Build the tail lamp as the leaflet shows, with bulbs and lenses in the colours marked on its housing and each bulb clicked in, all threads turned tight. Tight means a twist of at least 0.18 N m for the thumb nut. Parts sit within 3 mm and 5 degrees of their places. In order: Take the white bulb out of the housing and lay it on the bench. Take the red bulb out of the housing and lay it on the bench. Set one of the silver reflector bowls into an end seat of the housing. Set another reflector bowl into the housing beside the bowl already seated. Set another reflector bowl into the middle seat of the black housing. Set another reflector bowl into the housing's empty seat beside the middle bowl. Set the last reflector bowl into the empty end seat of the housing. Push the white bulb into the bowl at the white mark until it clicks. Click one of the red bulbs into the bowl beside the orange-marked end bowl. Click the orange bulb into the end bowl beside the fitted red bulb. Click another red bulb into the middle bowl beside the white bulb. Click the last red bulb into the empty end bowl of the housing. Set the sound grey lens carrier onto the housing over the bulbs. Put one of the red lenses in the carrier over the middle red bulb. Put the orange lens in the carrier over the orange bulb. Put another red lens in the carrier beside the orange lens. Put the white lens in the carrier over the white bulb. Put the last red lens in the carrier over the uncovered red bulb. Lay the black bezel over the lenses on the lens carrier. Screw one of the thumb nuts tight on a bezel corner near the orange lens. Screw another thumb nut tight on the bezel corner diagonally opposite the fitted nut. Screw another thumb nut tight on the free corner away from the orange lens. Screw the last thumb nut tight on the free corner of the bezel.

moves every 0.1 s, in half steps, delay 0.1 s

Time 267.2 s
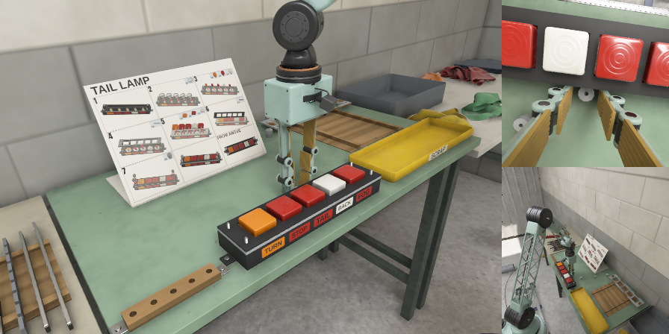C528 R521602420500600500422500438042e589423400

hold
R500500500500500500478
hold
hold
hold
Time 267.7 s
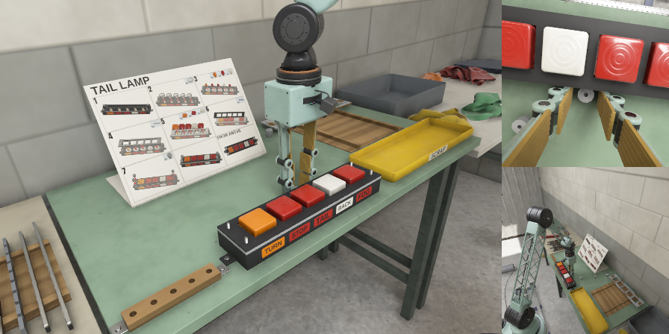C528 R521602420500600500422500438031e589423400

hold
hold
hold
R500500500500500500495
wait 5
R500470500
R497440500
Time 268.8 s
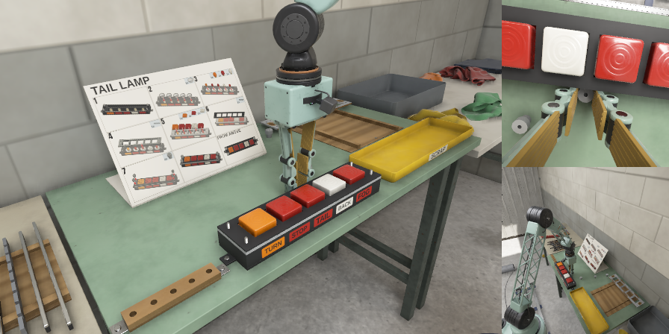C528 R521601420500600500422500438025e590422399

R494416492
R485416486
R473416475
R461422462
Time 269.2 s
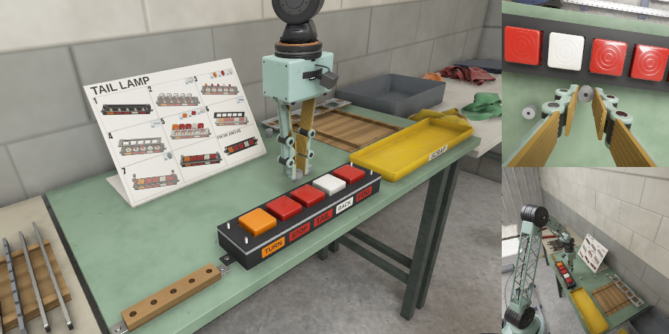C528 R519585418499600500422500438025e600416395

R445440447
R431458435
R420480425
R416492418
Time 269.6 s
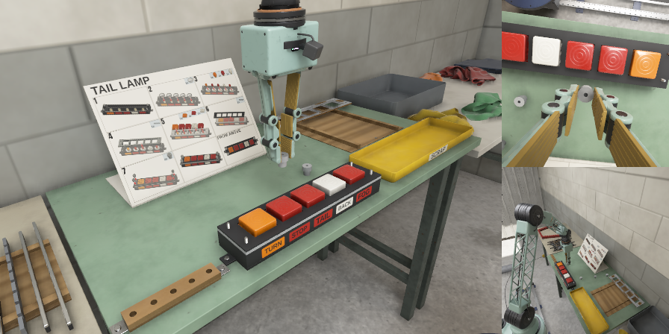C528 R505573404501600501421501438025e597417388

R412500416
R414506417
R419524423498498504500
R429546433
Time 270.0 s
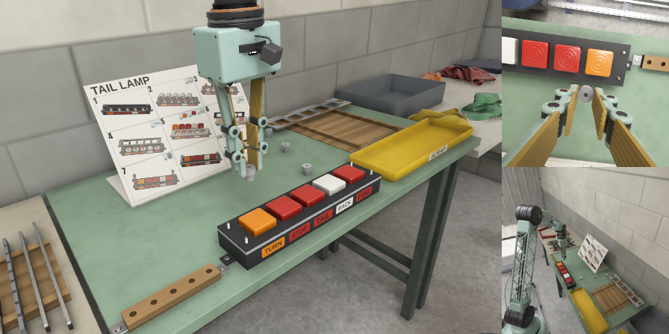C528 R490574390502600501422502438025e584424381

R452562456
R476564478
R495542494
hold
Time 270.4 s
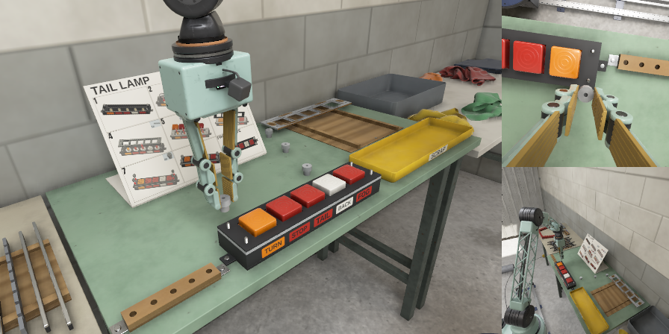C528 R482585382501600501422501437025e575430378

R500500500
hold
hold
hold
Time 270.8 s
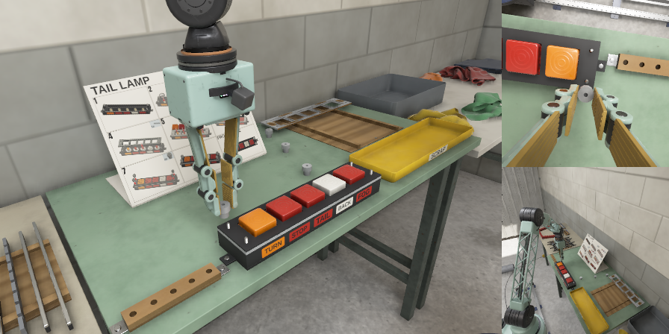C528 R482586382500600500422500437025e576429379

R507504490
R514508482
R512508483
R505506494
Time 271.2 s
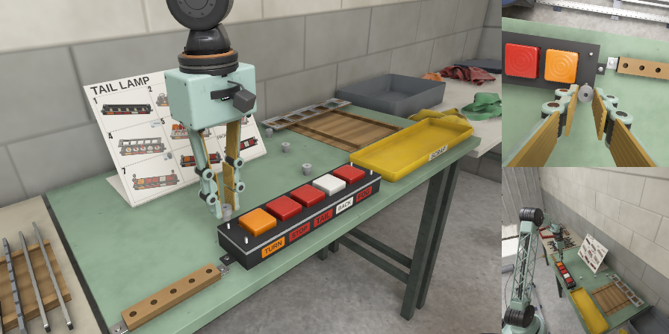C528 R484587379499600500422500437025e576429377

R500506500
R498508501
R500508500
R500510500
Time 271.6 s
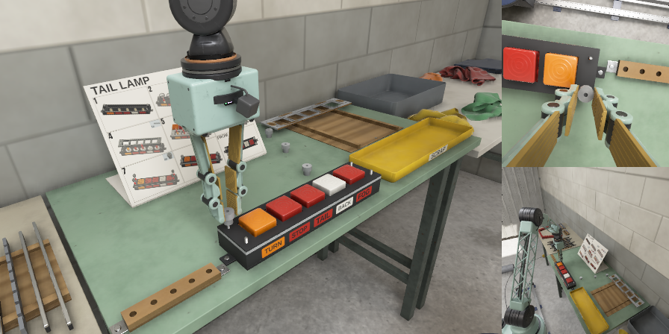C528 R484588379500600500422500437025e575429377

R500508500
R500508500
hold
hold
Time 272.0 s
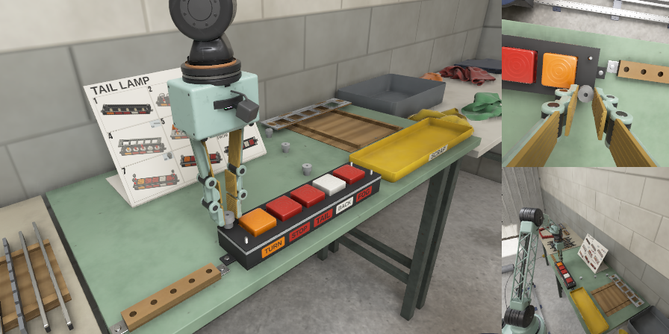C528 R484590379500600500422500437024e575430377

R502504499500500500510
R502504499500500500503
R508504491
R521506474
R525502473
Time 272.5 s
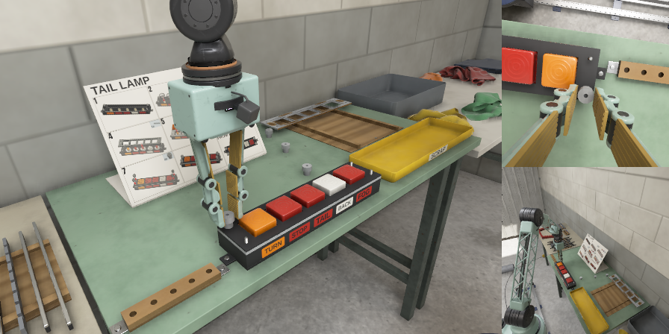C528 R485591378500600500422500437028e576429376

R519500488
R499500518
R473500548
R460500553
